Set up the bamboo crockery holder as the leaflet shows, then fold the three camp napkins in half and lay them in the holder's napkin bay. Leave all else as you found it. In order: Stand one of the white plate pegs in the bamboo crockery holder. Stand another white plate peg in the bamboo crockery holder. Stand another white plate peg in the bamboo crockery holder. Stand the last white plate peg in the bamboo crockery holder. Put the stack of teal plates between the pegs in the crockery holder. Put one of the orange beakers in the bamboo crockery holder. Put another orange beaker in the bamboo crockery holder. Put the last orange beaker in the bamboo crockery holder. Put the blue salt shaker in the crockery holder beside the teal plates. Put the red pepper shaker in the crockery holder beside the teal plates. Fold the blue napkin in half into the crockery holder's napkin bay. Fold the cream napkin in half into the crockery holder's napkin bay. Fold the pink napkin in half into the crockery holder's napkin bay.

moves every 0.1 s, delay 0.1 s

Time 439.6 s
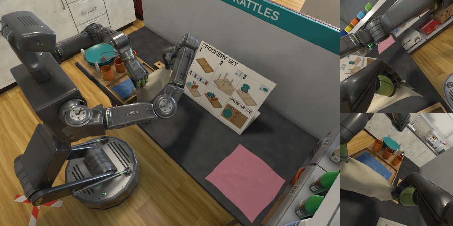C554 R502689459499600501429499571000t513545624i521550626m504557624r487548622l473550610e499670379 L466690423501600499430501571000t516461623i521448625m504452626r487453622l473451609e405669497

hold
R495499503 L495499503
R492499506 L492499506
R487499510 L488500510
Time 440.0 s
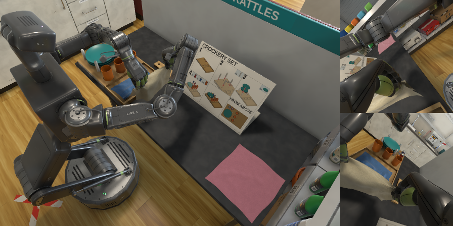C554 R501689459499600501429499571000t513545624i521550626m504557624r487548622l473550610e498670380 L465690424501600499430501571000t516461623i521448625m504452626r487453622l473451609e404670498

R484500513 L484500513
R481500517 L480500516
R478500519 L478500518
R477500520500500499500 L477501520501500501500
